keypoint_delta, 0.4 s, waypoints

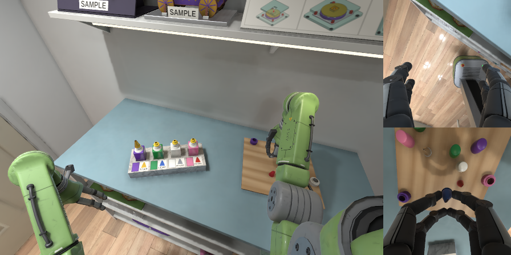R 346 574 421, 0 100 -1, -4 -1 -100, 14, tips 19 -15 146, 18 15 146, -18 6 144, -18 -7 144. L -391 613 218, 0 100 0, 99 0 17, 126, tips 18 74 147, 18 -74 147, -18 -74 147, -18 74 147. Base. Head -10 45. Camera 687, 0 71 71, 100 0 0

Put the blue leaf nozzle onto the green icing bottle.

R367472549491500487505501516t500509496i500488495m500495498r500505498 L500500500500500500500500500 B500500500
